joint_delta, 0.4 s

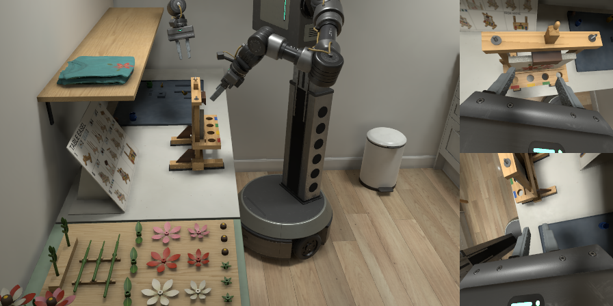R joints 104 31 -107 109 -53 10 -71, 517 -106 1122, 4 41 -91, 89 -43 -15, 25. L joints 58 51 -55 121 -69 -23 -80, 536 219 1075, 46 -43 -78, -67 -74 1, 82. Torso joints 869. Base. Camera 1275 1605 1734, -43 -75 -51, -87 50 1

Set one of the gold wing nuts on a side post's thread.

R324592517580702294581500 L501500500501499500501500 B500500500
